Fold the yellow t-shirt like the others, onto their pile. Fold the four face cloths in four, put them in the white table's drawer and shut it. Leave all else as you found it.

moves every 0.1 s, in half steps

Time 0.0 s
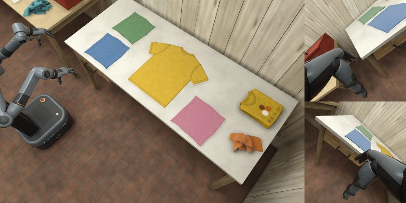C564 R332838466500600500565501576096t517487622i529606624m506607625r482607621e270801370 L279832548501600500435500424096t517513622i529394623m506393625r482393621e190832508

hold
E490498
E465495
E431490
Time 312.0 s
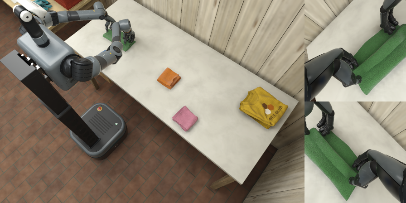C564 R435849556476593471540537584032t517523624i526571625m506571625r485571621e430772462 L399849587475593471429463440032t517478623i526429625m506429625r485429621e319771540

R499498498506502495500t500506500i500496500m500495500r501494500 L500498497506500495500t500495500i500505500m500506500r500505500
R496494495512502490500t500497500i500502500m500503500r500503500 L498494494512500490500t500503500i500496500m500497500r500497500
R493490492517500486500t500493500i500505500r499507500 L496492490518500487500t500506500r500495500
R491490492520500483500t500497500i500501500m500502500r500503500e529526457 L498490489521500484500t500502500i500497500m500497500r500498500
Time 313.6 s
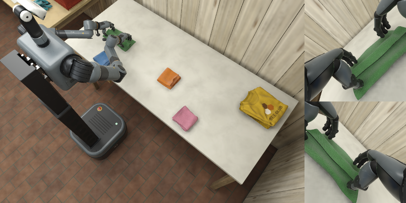C564 R430850554514598516544479587057t517510624i527583625m506583625r484583621e435788439 L398850581513598516426521436056t517490624i527417625m506417625r484417621e295785521

hold
L501500502
R503502503 L504502505
R507504508 L507502508500500497500
R509504511502498499500 L510502512
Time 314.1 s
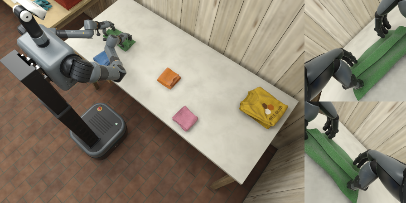C564 R430851554514598516544479587057t517510624i527583625m506583625r484583621e435788440 L399850582513598516426521436057t517490624i527417625m506417625r484417621e296785522

R510502512 L512502516502500499500
R512500514502500499500 L514500517502502499500
R514496517502500499500 L514496517502502499500
R516494518503500497500 L517492520503500497500
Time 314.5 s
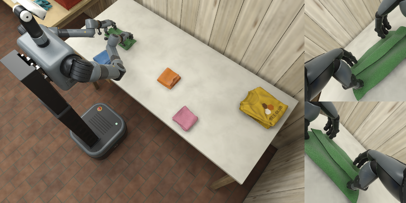C564 R433851557515597517544478587057t517510624i527583625m506583625r484583621e435787442 L402850586515597517426523437057t517490624i527417625m506417625r484417621e299785523

R516492518 L517492520
R516492518 L516492518e516494515
R516490518 L516490518e514490517
R514490517 L513492515e515492514
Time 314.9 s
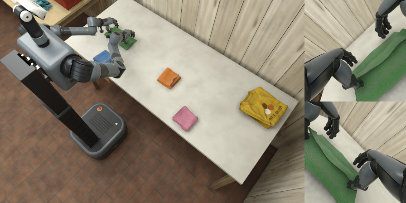C564 R436849562516597518543477587057t517510624i527583625m506583625r484583621e434785446 L405848590516597518426524437057t517490624i527417625m506417625r484417621e303784526

R512492514 L513490515
R510492512 L510492512
R508492509 L508494509
R504496505 L504498505
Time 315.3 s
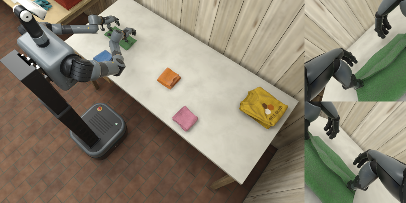C564 R439847564516597518543477587057t517510624i527583625m506583625r484583621e434783448 L408847593516597518426524437057t517490624i527417625m506417625r484417621e305783528

hold
hold
hold
hold
R496500495
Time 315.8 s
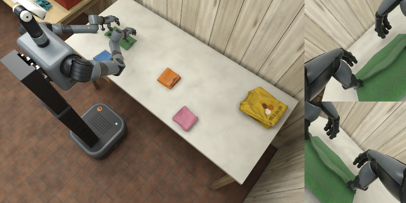C564 R439847565516597518543477587057t517510624i527583625m506583625r484583621e434783448 L408847593516597518426524437057t517490624i527417625m506417625r484417621e306783528

R492498491e510500494
R488498489
R486498491
R488500492
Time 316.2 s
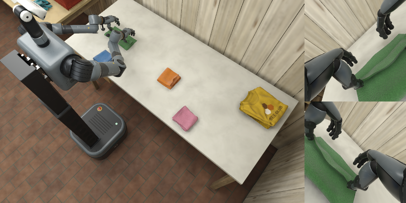C564 R436847562516597518543477587057t517510624i527583625m506583625r484583621e435784446 L408847593516597518426524437057t517490624i527417625m506417625r484417621e306783528

R490504495
R490512498
R492520499
R497516505
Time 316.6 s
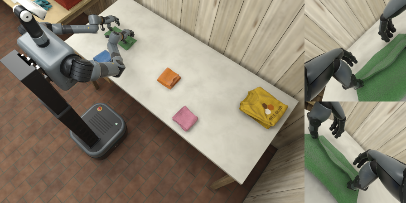C564 R434850562516597518543477587057t517510624i527583625m506583625r484583621e434785446 L408847593516597518426524437057t517490624i527417625m506417625r484417621e306783528

R503508513
R510502518
R516498518 L503500503
R516494518 L507498508
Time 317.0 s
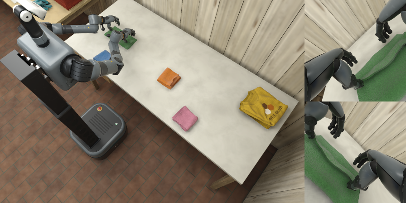C564 R437850566516597518543477587057t517510624i527583625m506583625r484583621e431783450 L408847593516597518426524437057t517490624i527417625m506417625r484417621e306783528

R514490517 L512498511
R513488515 L513498512
R512488514 L513498515502500499500
R512490514 L512498514
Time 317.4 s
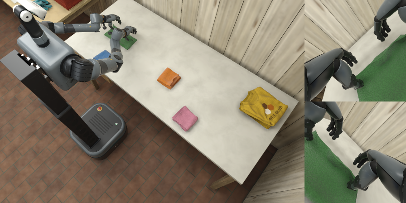C564 R440848569516597518543477587057t517510624i527583625m506583625r484583621e431781453 L411847596516597518426524437057t517490624i527417625m506417625r484417621e309783530

R512494514 L510498512
R512496514 L510496512
R510496512 L510498512
R508496509 L509500511
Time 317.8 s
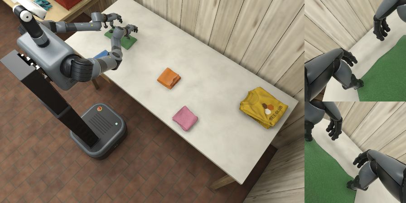C564 R442847572516597518543477587057t517510624i527583625m506583625r484583621e429779456 L413846599516597518427524437057t517490624i527417625m506417625r484417621e312782531

R507498508 L508498509
R504498505 L504500505
L503500500
hold
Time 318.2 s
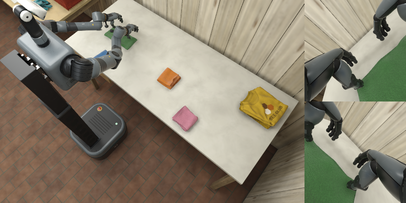C564 R443847573516597518543477587057t517510624i527583625m506583625r484583621e428778457 L414846600516597518426524437057t517490624i527417625m506417625r484417621e314782531

hold
R502486493498500501500t500501500i500499500 L496488498500506503500t500499500m500501500
R504472486497500503500r500499500 L492476497498512507500t500498500r500501500
R506464479495500504500t500506500i500497500m500499500 L490468495497516508500t500494500i500502500
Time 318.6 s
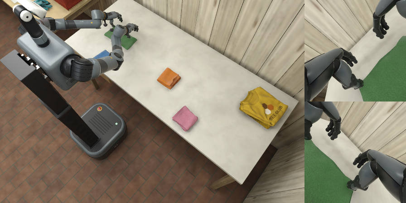C564 R443843571514598517544479587056t517511624i527583625m506583625r484583621e432779455 L413843599514597517422522441055t517489624i527417625m506417625r484417621e312779534

R507466475495500504500t500502500i500498500m500498500r500498500e543500473 L491470492497518508500t500498500m500502500r500502500
R509472471495500504500t500504500i500497500 L488476492497520508500t500497500i500502500r500502500
R509480468495502504500t500508499i500494500m500496500r500498500 L488488492495522507500t500492499i500505499m500504499r500502500
R510484462495504504500t500501500i500499500m500499500 L485494492497524505500t500499500i500501500m500501500
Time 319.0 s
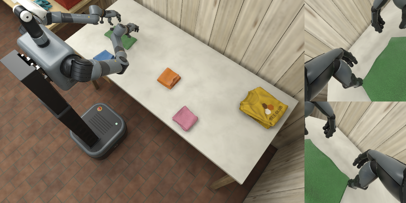C564 R445838564512598513545483588046t517517624i526578625m506580625r484581621e440779448 L411839598511599513413516453046t517483623i526421624m506420624r484419621e308769540

R511486458495506504500t500505500i500497500m500497500r500498500 L485496492497526505500r500501500
R513488454498506504500t500496500i500502500m500499500 L484498490495528504500t500504500i500499500m500500501r500501500
R515490450498506504500t500498500i500501500r500498500 L482498489497530503500t500502500i500501500m500501500r500502500e502432530
R517492446497506503500i500501500 L480500489497532503500e508432527
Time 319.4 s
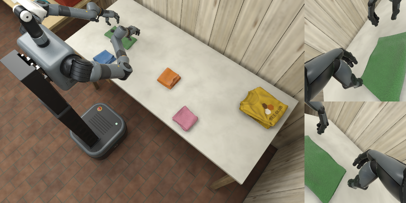C564 R448835554509599511550486586047t517516624i526579625m506579625r485579621e445782439 L407839595511599509404513473048t517486623i527421625m506420625r484420621e308757546

R517492443495506504500t500500499i500499500m500499500r500498500 L479500491495532504500i500500501e516444521
R516492439495506504500t500501500 L482500489495532504500t500499500i500501500m500501500e512470511
R519492436497506503500i500498500m500498500 L485500486495534504500i500501500r500501500
R520496432497508503500t500504500i500498500e524502442 L485500486495536504500t500495500i500503500m500502500
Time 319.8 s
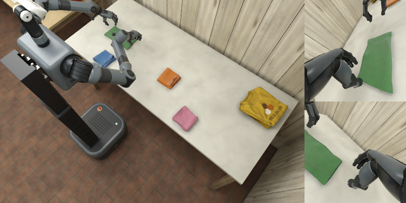C564 R451834540507599509554489584045t517516623i526577625m506578625r485578621e451783428 L403839593510599504401510497047t517485623i526422625m506421625r485421621e310750549

R520496432497508505500t500502500m500498500r500498500 L487500488495536504500t500498500r500502500
R519498430497506505500t500504500i500497500 L489500491497534505500t500496500i500503500m500502500
R521500429495508504500t500500501i500499500m500498500 L492502491497534505500t500501500i500500499m500501500
R522500428495510504500t500503500i500498500 L495502491497532503500t500501500
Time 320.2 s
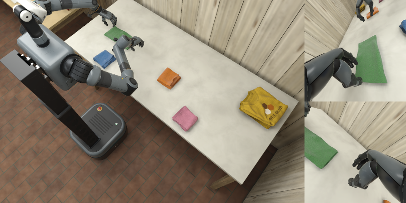C564 R455833527505600507558492581040t517519624i526575625m506576625r485576621e454783414 L401840591507600500402507519042t517482623i526424625m506423625r485423621e313754548

R521500429497512503500t500500499r500499499 L495506494497528500500i500499500
R521500429497514503500t500500499i500499500e508494442 L493510495499526498500
R521500429497516503500t500499500m500499500r500499500e508490442 L496510495499524498500
R522500431496514501500 L496512495499522498500
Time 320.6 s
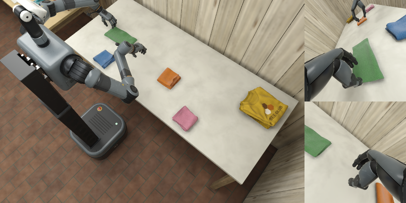C564 R460833509503600504567495574039t517519623i526574625m506575625r485575621e456782401 L400841590508600497409509540044t517484623i526423625m506423625r485423621e318758547

R520500432496512501500r500499500 L497514497499522498500
R520500435497512503500 L497516497500522500500
R520500438497512503500r500499500 L499514498500520500500
R518502442497510503500t500501500 L500514500500518500500
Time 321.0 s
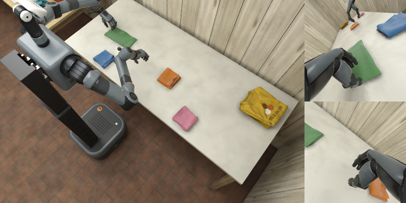C564 R464833497502600502573497568039t517519623i526574625m506574625r485574621e456780389 L399844589508600495416509553044t517484623i526423625m506423625r485423621e327760546

R515502447497510503500t500501500 L499514498500516500500
R515500453498508501500t500504500i500498500m500498500e501480462 L500512500500514500500
R513500460498506501500t500501500i500499500m500499500 L500510500499512498500
R509500477
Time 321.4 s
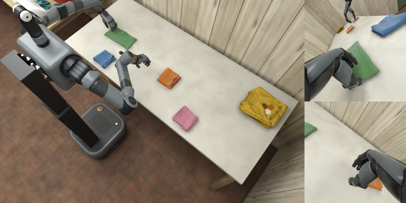C564 R467833486500600501577499563035t517521624i526573625m506573625r485574621e456776380 L399847589509599493422511562044t517484623i526423625m506423625r485423621e338761544

R503500492 L500502497
R499498498499502498500t500499500
hold
R498500501500500500500
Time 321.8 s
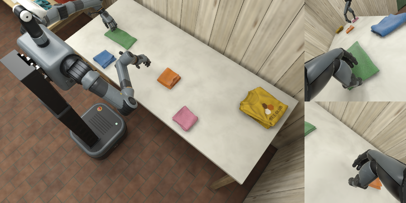C564 R467833485501600500578499563036t517520624i526573625m506573625r485574621e456776379 L399847589508599494422511562044t517484623i526423625m506423625r485423621e338761544

L500500500
hold
L503498503
L505502512504500499500e530504492
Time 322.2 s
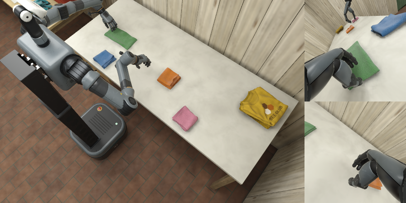C564 R467833485501600500578499563036t517520624i526573625m506573625r485574621e456776379 L399847589508599494422510562044t517484623i526423625m506423625r485423621e339761544

L503516503503500500500e548512482
L499522490498502501500e541516477
L498514489e522514486
L497504497
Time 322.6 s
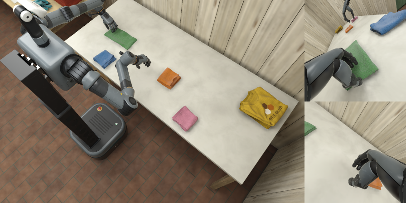C564 R467833485500600500578500563036t517520624i526573625m506573625r485574621e456776379 L400850589508599494423510563044t517484623i526423625m506423625r485423621e346764540

hold
hold
hold
hold
L500502500
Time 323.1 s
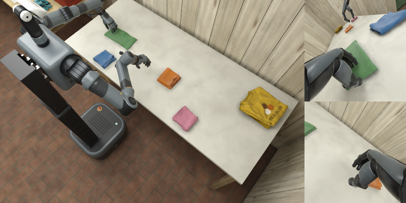C564 R467833485500600500578499563036t517520624i526573625m506573625r485574621e456776379 L399850589508599494423510563044t517484623i526423625m506423625r485423621e346764540

L499504498
hold
hold
hold
L502502499t500498500i500501500m500501500r500503500
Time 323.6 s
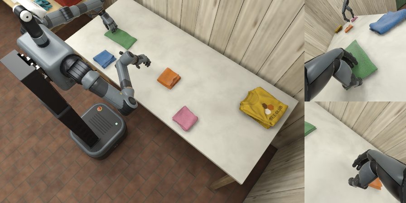C564 R467833485500600500578499563036t517520624i526573625m506573625r485574621e456776379 L399851588508599494423510563044t517484623i526423625m506423625r485423621e346764540

L502504496t501491499i500505499m500503499
L503504495t500495500i500505500m500505500r500505500
L505502496t500495500i500503500m500502500
Lt501487497i499507499m500505499r500505500
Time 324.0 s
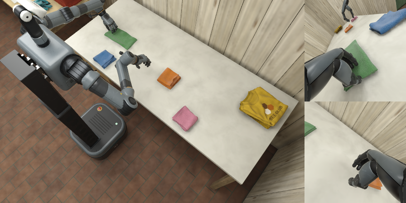C564 R467833485500600500578499563036t517520624i526573625m506573625r485574621e456776379 L400852588508599494423510563034t517478623i526428624m506427625r485428621e347765539

L504500499t500498500i500503500m500504500
L505500496t500498500i500504500m500505500r500505500
L505500496t499502502i500502501m500504501
L503500497t500499501i500503500m500505500r500505500
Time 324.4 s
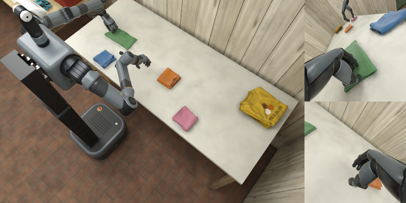C564 R467833485500600500578499563036t517520624i526573625m506573625r485574621e456776379 L401852587508599494423510563025t517473623i525432624m506432625r486433621e347765539

L503500497t500497500i500504500m500504500
L503498497t500495500i500505500m500505500r500505500
L503498497
L503500497t500496500i500504500m500505500r500505500
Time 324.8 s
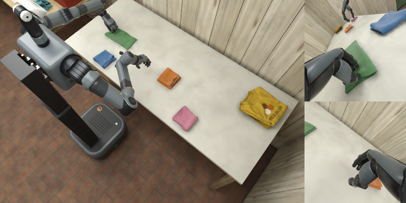C564 R467833485500600500578499563036t517520624i526573625m506573625r485574621e456776379 L401852587508599494423510563017t517470624i525437625m506437625r486437621e344767539

L503500497t500496500i500505500m500504500
L505500496t500495500i500505500m500505500r500505500
L505500496i500505500m500505500r500505500
Lt500495500i500505500m500505500r500505500
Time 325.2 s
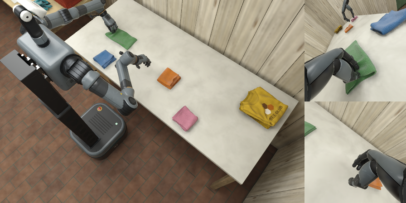C564 R467833485500600500578499563036t517520624i526573625m506573625r485574621e456776379 L402852586508599494423510563006t517465624i524443625m506443625r487443621e343768539

Lt500495500i500505500m500505500r500505500
L500502500t500495500i499505500m500506500r500505500
L500506500t500495500i499506500m500506500r500505500
Lt500494500i499506499m500506500r500505500
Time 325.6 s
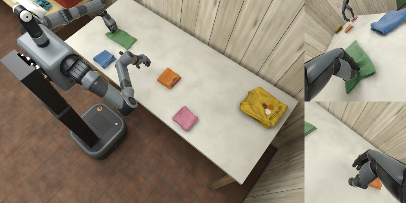C564 R467833485501600500578499563036t517520624i526573625m506573625r485574621e456776379 L402852586508599494423510563000t517462624i524447625m506449626r487449621e345767539

Lt500492499
L499502498t501488497i499507498m500505498
Lt503475489i499514494m500508495
Lt506462480i498522489m500512492
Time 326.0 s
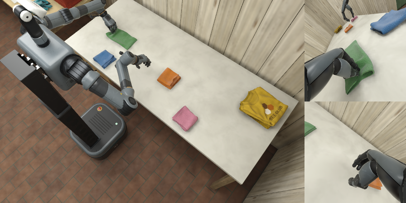C564 R467833485500600500578499563036t517520624i526573625m506573625r485574621e456776379 L402852586508599494423510563000t516459625i524450625m506451626r487452621e345767539

Lt507461478i498524488m500512493
Lm500512493
hold
Lt508464479m500513492
